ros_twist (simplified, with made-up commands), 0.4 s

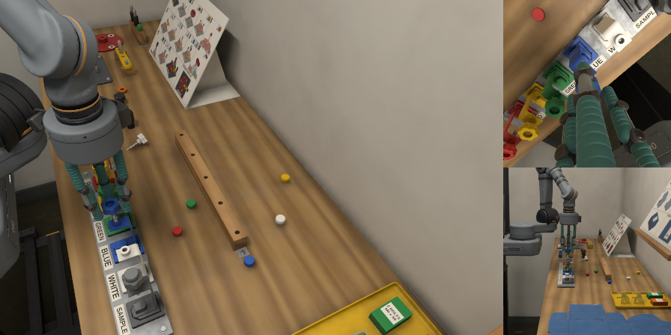R 312 -34 158, 0 0 -100, -5 -100 0, 40. Base. Camera 318 -529 672, 36 63 -69, 89 -46 4

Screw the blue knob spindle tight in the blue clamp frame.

twist: {linear: {x: -0.001, y: -0.001, z: 0.000}, angular: {x: 0.01, y: 0.00, z: 2.02}}
gripper: {position: 0.027}
cmd_vel: {linear: {x: 0.000, y: 0.000}, angular: {z: 0.000}}
